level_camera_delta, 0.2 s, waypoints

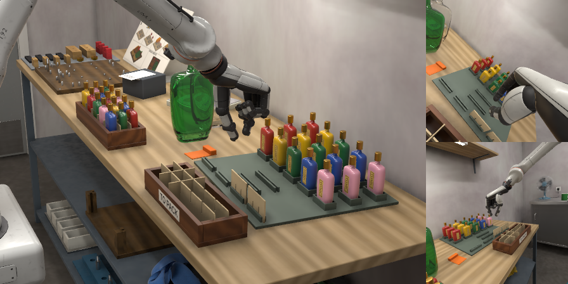R 67 567 1598, 8 100 6, 78 -10 61, 5, tips 21 48 176, 22 86 178, 9 62 105, -14 57 93, -30 56 84. Base. Camera 742, 0 35 94, 100 0 0

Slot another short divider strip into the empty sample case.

R501514494499510499501t500501500i500500500m500500500r500500500l500500500 B500500500
